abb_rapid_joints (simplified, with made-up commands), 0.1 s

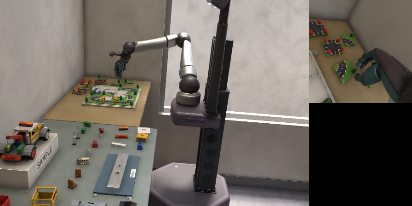R joints 80 51 87 101 -91 74 84, 511 -263 62, 0 -2 -100, 52 -86 1, 20, tips 15 29 124, 24 64 125, 7 64 126, -10 40 66, -22 39 59. Torso joints 493. Base. Camera 197 1762 623, 3 -94 -34, -100 -6 6
MoveAbsJ [79.8,51.5,86.6,101.0,-90.6,74.2,84.3], v10, fine, tool0;
g_MoveTo 19.7;
Set_thumb [15.1,29.3,124.1];
Set_index [24.0,64.2,125.2];
Set_middle [6.7,63.6,125.7];
Set_ring [-9.9,40.1,65.8];
Set_little [-21.6,39.4,59.5];
Set_torso [492.5];
Set_base [0.0,0.0,0.0];

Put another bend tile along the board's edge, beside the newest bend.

MoveAbsJ [80.5,53.0,86.3,100.4,-91.0,72.6,82.3], v100, fine, tool0;
g_MoveTo 19.5;
Set_thumb [15.3,29.7,124.2];
Set_index [24.0,64.3,125.2];
Set_middle [6.7,63.3,125.7];
Set_ring [-9.9,40.0,65.5];
Set_little [-21.0,39.4,59.0];
